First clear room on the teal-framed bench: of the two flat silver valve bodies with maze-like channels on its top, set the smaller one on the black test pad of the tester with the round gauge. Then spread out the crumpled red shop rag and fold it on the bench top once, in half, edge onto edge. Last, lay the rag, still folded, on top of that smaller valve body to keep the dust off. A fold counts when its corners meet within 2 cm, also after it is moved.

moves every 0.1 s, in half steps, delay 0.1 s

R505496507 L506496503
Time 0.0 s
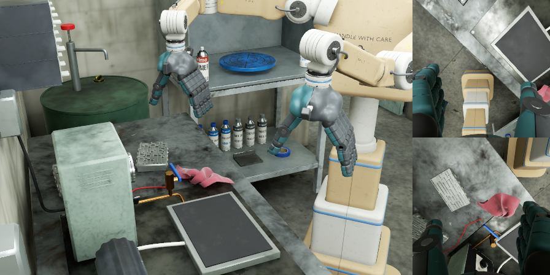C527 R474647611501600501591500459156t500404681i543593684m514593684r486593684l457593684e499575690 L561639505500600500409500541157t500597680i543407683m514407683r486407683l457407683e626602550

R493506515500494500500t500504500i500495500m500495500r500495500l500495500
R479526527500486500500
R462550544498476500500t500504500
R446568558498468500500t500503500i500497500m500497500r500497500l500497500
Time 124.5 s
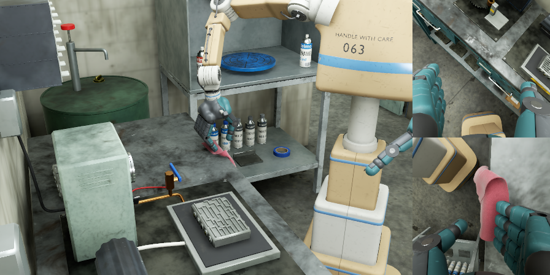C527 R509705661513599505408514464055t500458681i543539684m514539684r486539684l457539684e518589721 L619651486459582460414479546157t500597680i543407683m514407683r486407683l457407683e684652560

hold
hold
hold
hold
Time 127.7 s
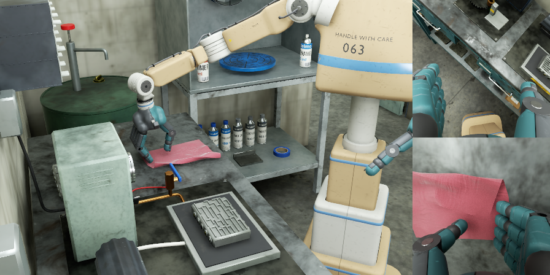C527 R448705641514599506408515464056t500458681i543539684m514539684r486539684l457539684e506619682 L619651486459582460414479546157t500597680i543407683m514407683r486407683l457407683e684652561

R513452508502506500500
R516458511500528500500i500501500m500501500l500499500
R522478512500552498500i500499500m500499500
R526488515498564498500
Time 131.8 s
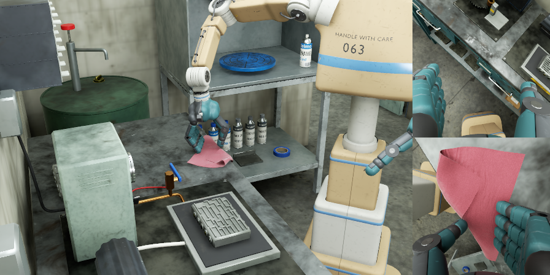C527 R500705654514599499402514511056t500458681i543540683m514540683r486540683l457540683e516593718 L618651486459582460414479546157t500597680i543407683m514407683r486407683l457407683e684652560

R533500497500466498500
R535500498500464498500
R535500500500464498500r500500501
R533500499500464498500
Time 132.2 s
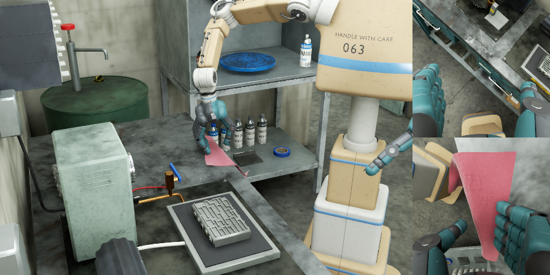C527 R507705654514599503403515482056t500458681i543540683m514540683r486540683l457540683e518597719 L618651486459582460414479546157t500597680i543407683m514407683r486407683l457407683e684652560

R531500499501468496500
R518500499503480496500
R510500502
R504500503500498498500
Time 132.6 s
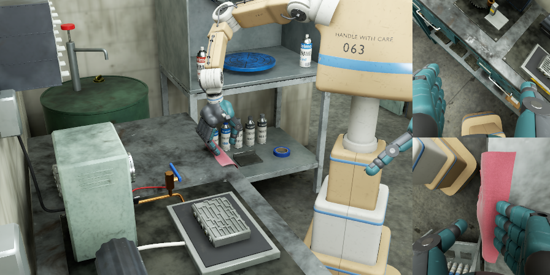C527 R511705653514599506407515465056t500458681i543539683m514539683r486539683l457539683e520601719 L619651486459582460414479546157t500597680i543407683m514407683r486407683l457407683e684652560

hold
hold
hold
hold
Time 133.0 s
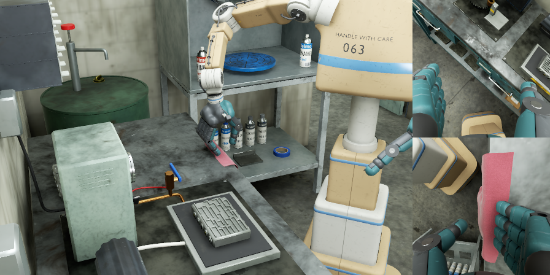C527 R511705653514599506408515465055t500458681i543539683m514539683r486539683l457539683e520600720 L618651486459582460414479546157t500597680i543407683m514407683r486407683l457407683e684652560

hold
hold
R494500501
R471500493
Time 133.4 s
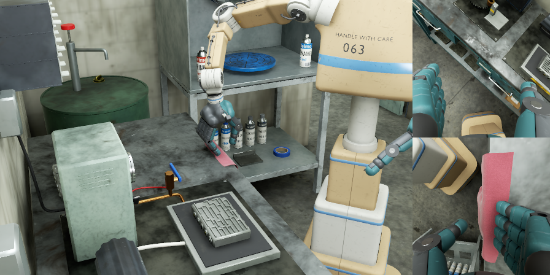C527 R511705653514599506408515465055t500458681i543539683m514539683r486539683l457539683e520600720 L618651486459582460414479546157t500597680i543407683m514407683r486407683l457407683e684652560

R450500485
R442500480
R442500480m500501500
R444500482l500501501
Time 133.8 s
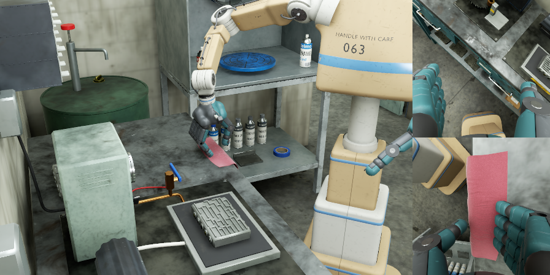C527 R503705650515599506408516465055t500458681i543538683m514538683r486538683l457538683e518603716 L619651486459582460414479546157t500597680i543407683m514407683r486407683l457407683e683652560

R446500483i500502501l500502501
R446500483r500502501
R444500482
R441500480
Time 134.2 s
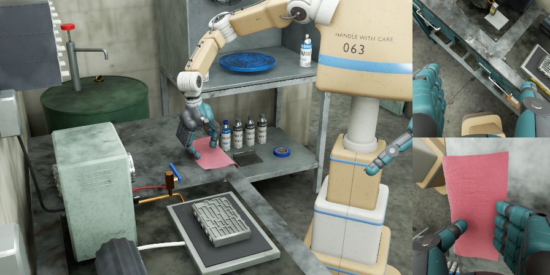C527 R490705646515599506408516465054t500458681i543538684m514538684r486538684l457538684e515608710 L619651486459582460414479546157t500597680i543407683m514407683r486407683l457407683e684652561

R439500480
R439500480i500502500m500502500r500503500l500502500
R439500480i500501500l500501500
R439500480
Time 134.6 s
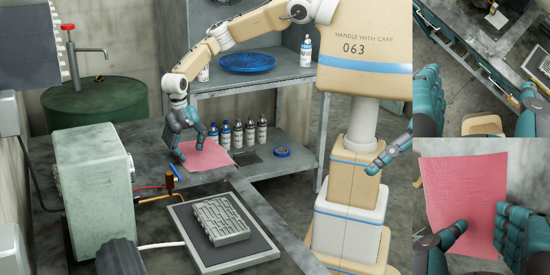C527 R477705641515599506408516465055t500458681i543538684m514538684r486538684l457538684e513614701 L618651486459582460414479546157t500597680i543407683m514407683r486407683l457407683e684652560

R439500480m500502500
R439500480
R439500480r500503501
R441500480m500503500r500504501
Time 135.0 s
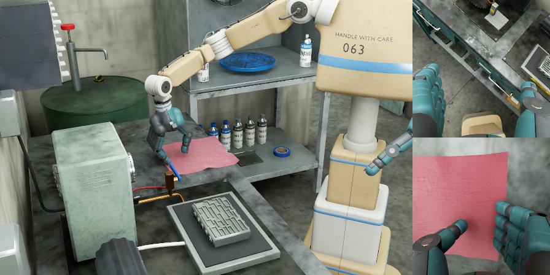C527 R463705636515599506408516465055t500458681i543538683m514538683r486538683l457538683e510620690 L618651486459582460414479546157t500597680i543407683m514407683r486407683l457407683e684652561

R452500484
R479500492
hold
hold
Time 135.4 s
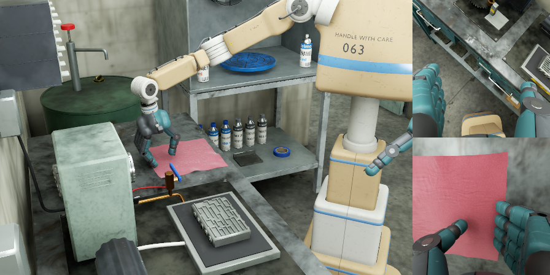C527 R453705632515599506408516465055t500458681i543539683m514539683r486539683l457539683e507622679 L618651486459582460414479546157t500597680i543407683m514407683r486407683l457407683e684652561

R500486498499498504500t500501500m500501500r500501500
R493480493496498510500t500508499i500497500m500497500r500497500l500497500
R486484486493498517500t500503500i500498500m500498500r500498500l500498500
R487496484490498523500t500506499i500497500m500497500r500497500l500497500
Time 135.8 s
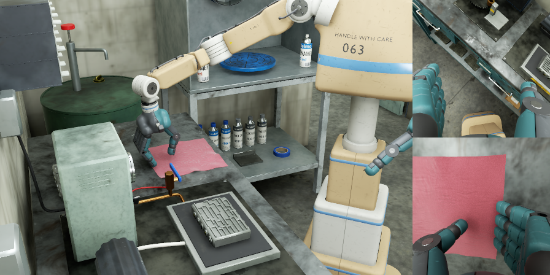C527 R452704631511599505407512464054t500459680i543539684m514539684r486539684l457539684e507621681 L618651486459582460414479546157t500597680i543407683m514407683r486407683l457407683e684652561

R492506487493498517500t500515497i500493499m500493499r500493499l500493499
R497514493496498510500t500503500i500499500m500499500r500499500l500499500
R501510496t500498501i500499500m500499500r500499500l500499500
R502502500t500494501
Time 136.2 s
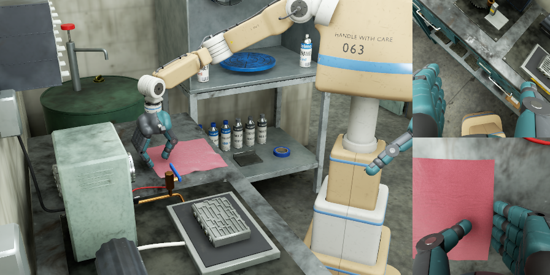C527 R449706628499600501407500462040t500468679i543534683m514534683r486534683l457534683e509621684 L619651486459582460414479546157t500597680i543407683m514407683r486407683l457407683e684652561

hold
hold
hold
hold
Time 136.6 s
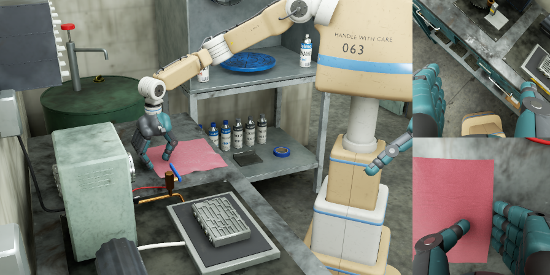C527 R449707628499600500407499462046t500463680i543535683m514535683r486535683l457535683e509622684 L618651486459582460414479546157t500597680i543407683m514407683r486407683l457407683e684652561

hold
R502500500
R504504501t500501500
R506506503t500506499i500498500m500498500r500498500l500498500
R508506503t500503500i500496500m500496500r500496500l500496500
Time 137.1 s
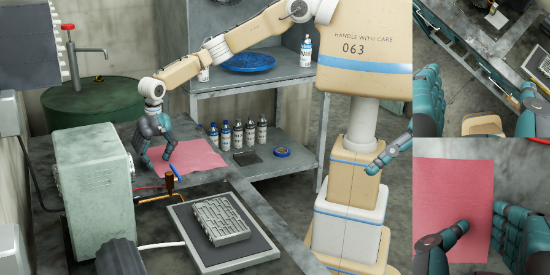C527 R449707628499600500407499462046t500463680i543535683m514535683r486535683l457535683e509622683 L619651486459582460414479546157t500597680i543407683m514407683r486407683l457407683e684652561

R508506503t500507499
R508504503t500500501i500499500m500499500r500499500l500499500
Rt500501500i500499500m500499500r500499500l500499500
R508504503t500508498i500496499m500496499r500496499l500496499
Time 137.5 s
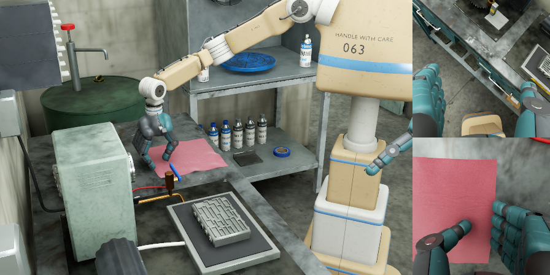C527 R450707629500600501407500462039t500467679i543531683m514531683r486531683l457531683e509622684 L619651486459582460414479546157t500597680i543407683m514407683r486407683l457407683e684652561

Rt500502501i500496500m500496500r500496500l500496500
R508502503i500496500m500496500r500496500l500496500
R508502503t500501502i500496501m500496501r500496501l500496501
R508504503
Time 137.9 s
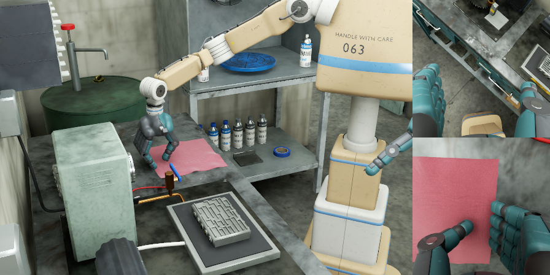C527 R451707629500600501407500462032t500470679i543528683m514528683r486528683l457528683e509622684 L618651486459582460414479546157t500597680i543407683m514407683r486407683l457407683e684652561

R508504503t500507499i500497499m500497499r500497499l500497499
R506504503t500517494i500492497m500492497r500492497l500492497
Rt500521493i500490497m500490497r500490497l500490497
Rt500514495i500493498m500493498r500493498l500493498
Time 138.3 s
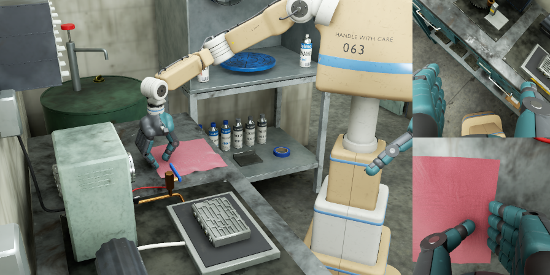C527 R452707629500600501407500462022t500476678i543524683m514524683r486524683l457524683e509622685 L619651486459582460414479546157t500597680i543407683m514407683r486407683l457407683e684652561

Rt500489504i500505502m500505502r500505502l500505502
Ri500509503m500509503r500508503
Rt500485506i500510503m500510503r500509503l500509503
Rt500490504i500508503m500508503r500507502
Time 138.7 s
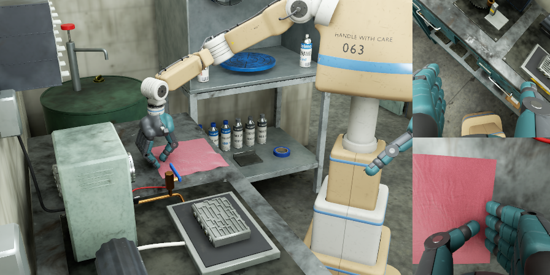C527 R451707629499600500407499462014t500481677i543521682m514521682r486521682l457521682e510622686 L619651486459582460414479546157t500597680i543407683m514407683r486407683l457407683e684652561

Rt500492503m500503501r500501500l500501500
Rt500491503m500499500
Rt500491503
Rt500491503i500499500
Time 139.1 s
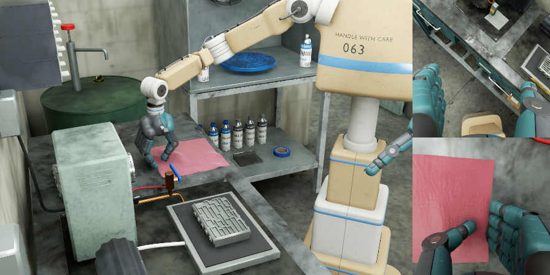C527 R451707629499600500407499462025t500476679i543527684m514527684r486527684l457527684e509622685 L618651486459582460414479546157t500597680i543407683m514407683r486407683l457407683e684652561

Rt500491503
R504496501i500498500
Ri500499500
Rr500499500l500499500
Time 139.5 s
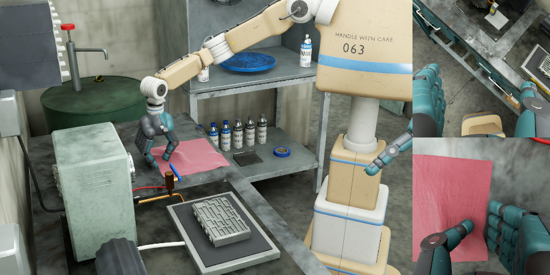C527 R451706629500600501407500462030t500470681i543526684m514526684r486526684l457526684e509622685 L618651486459582460414479546157t500597680i543407683m514407683r486407683l457407683e684652561

hold
hold
R504490503t500498500
R504480503t500496500i500502500m500502500r500502500l500502500
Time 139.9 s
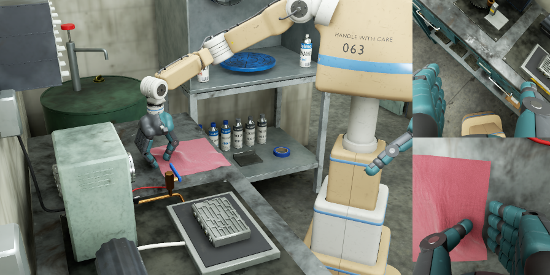C527 R451706629499600500407500462031t500468682i543525684m514525684r486525684l457525684e509622685 L619651486459582460414479546157t500597680i543407683m514407683r486407683l457407683e684652561

R508480503t500493499i500508500m500508500r500508500l500508500
R513490506t500490499i500513500m500513500r500513500l500513500
R513494508t500492499
R513496506498500500500t500495499
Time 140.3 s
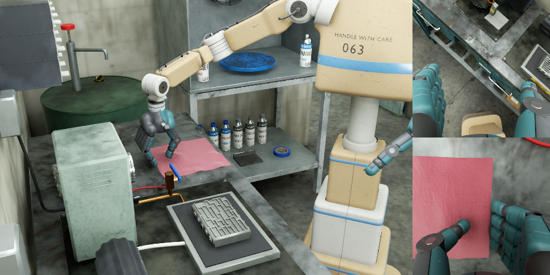C527 R453704629499600500407499462049t500460681i543536684m514536684r486536684l457536684e509619688 L618651486459582460414479546157t500597680i543407683m514407683r486407683l457407683e684652561

R511498506498502500500
R511502506
R508504503
R506508501
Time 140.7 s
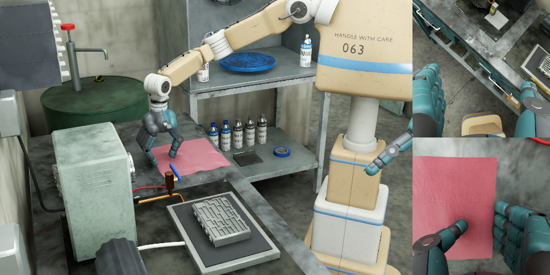C527 R454705630499600500407499463054t500458680i543538684m514538684r486538684l457538684e509619690 L618651486459582460414479546157t500597680i543407683m514407683r486407683l457407683e684652561

hold
hold
R502496502
hold
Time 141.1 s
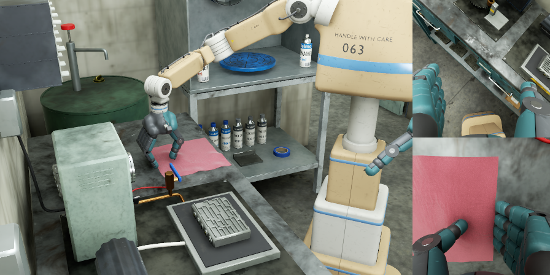C527 R454706630499600500407499463054t500458680i543538684m514538684r486538684l457538684e510620690 L618651486459582460414479546157t500597680i543407683m514407683r486407683l457407683e684652560

hold
R504498501
R504502501i500499500m500499500r500499500l500499500
R504504501t500503499i500498499m500498499r500498499l500498499
R504506501t500502500i500497500m500497500r500497500l500497500
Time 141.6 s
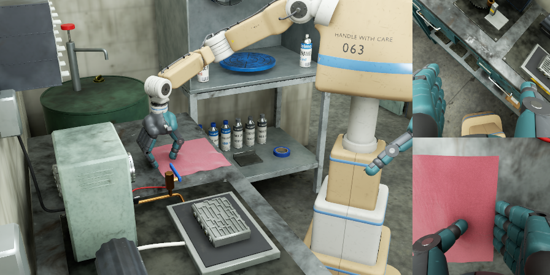C527 R454707630499600500407499463054t500458680i543538684m514538684r486538684l457538684e510621689 L618651486459582460414479546157t500597680i543407683m514407683r486407683l457407683e684652561

R506506503t500504500
R506504503t500511498i500495499m500495499r500495499l500495499
R506504503t500504501i500496500m500496500r500496500l500496500
Rt500502500i500498500m500498500r500498500l500498500
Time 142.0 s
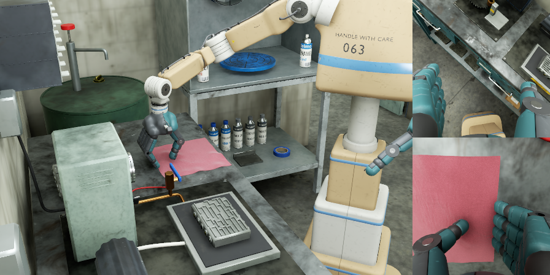C527 R455707630500600500407500463045t500463679i543534683m514534683r486534683l457534683e510621689 L619651486459582460414479546157t500597680i543407683m514407683r486407683l457407683e684652561

R506502503t500510498i500495499m500495499r500495499l500495499
Rt500521494i500490498m500490498r500490498l500490498
R506504503t500527491i500487497m500487497r500487497l500487497
R508502503t500523492i500488497m500488497r500488497l500488497
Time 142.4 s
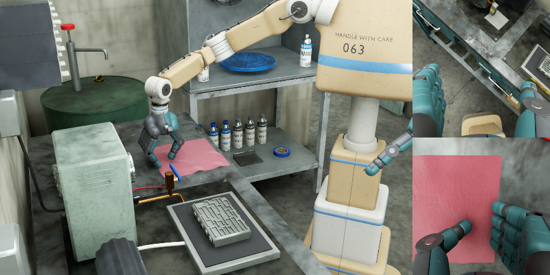C527 R455707630500600500407500463033t500470678i543529683m514529683r486529683l457529683e510621689 L618651486459582460414479546157t500597680i543407683m514407683r486407683l457407683e684652561

Rt500517494i500490498m500490498r500490498l500490498
R508500503t500508498
R508500503t500500503i500497501m500497501r500497501l500497501
R508502503
